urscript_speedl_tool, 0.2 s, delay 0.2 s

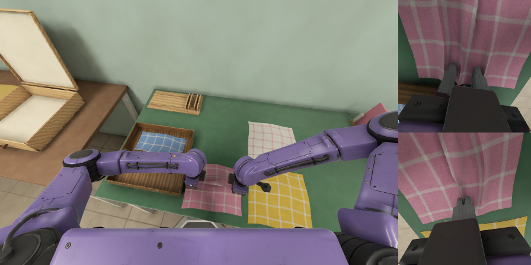R 159 670 173, -1 100 0, 22 0 98, 3. L -21 670 201, 0 100 0, -22 0 -97, 33. Base. Head 0 55. Camera 683, 0 82 57, 100 0 0

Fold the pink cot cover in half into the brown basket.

speedl(in_tool([0.000, 0.000, 0.000, 0.00, 0.00, 0.00]), a=5) # right
rq_move(245) # right
speedl(in_tool([0.000, 0.000, 0.000, 0.00, 0.00, 0.00]), a=5) # left
rq_move(180) # left
set_base([0.000, 0.000, 0.00])
set_head([0.00, 0.00])
